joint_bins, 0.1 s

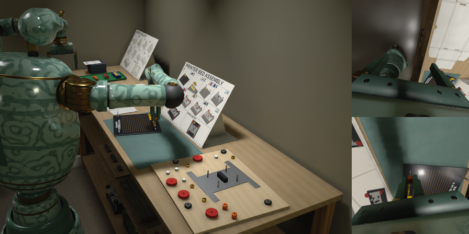R joints 93 47 -86 100 -130 108 -42, 517 -237 71, 0 0 -100, -86 50 0, 15. L joints 142 55 -118 108 149 -109 135, 463 286 239, 0 0 -100, 78 -62 0, 110. Torso joints 259. Base. Camera -659 -1074 720, 78 48 -41, 53 -85 1

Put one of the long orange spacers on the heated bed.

127 127 128 127 128 127 129 0 128 128 128 128 128 128 128 255 128 128 128 128
